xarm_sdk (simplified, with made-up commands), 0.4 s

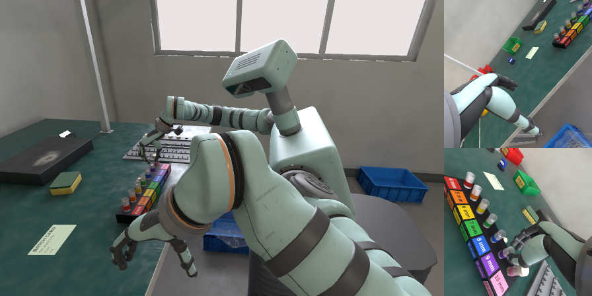R 605 -34 81, -1 0 -100, 89 46 -1, 14, tips 12 25 104, 20 51 105, 5 51 105. L 355 434 194, 0 0 -100, -100 0 0, 81, tips 13 10 103, 18 -89 104, 3 -90 105. Base. Camera 224 648 494, 17 -88 -44, -98 -19 1
right.set_servo_cartesian([605.5, -34.1, 81.1, -179.7, -0.3, 117.2])
right.set_gripper_position(143)
right.move_thumb(12.5, 24.8, 104.2)
right.move_index(19.9, 50.6, 105.2)
right.move_middle(5.2, 51.4, 104.6)
left.set_servo_cartesian([355.1, 434.2, 193.6, 179.9, -0.1, -90.0])
left.set_gripper_position(850)
left.move_thumb(12.7, 10.3, 103.3)
left.move_index(17.8, -89.0, 104.3)
left.move_middle(3.4, -89.5, 105.3)
base.move(0.0, 0.0, 0.0)

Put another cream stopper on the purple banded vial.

right.set_gripper_position(60)
right.move_thumb(12.6, 28.8, 104.3)
right.move_index(20.0, 48.5, 105.2)
right.move_middle(5.2, 50.3, 105.7)
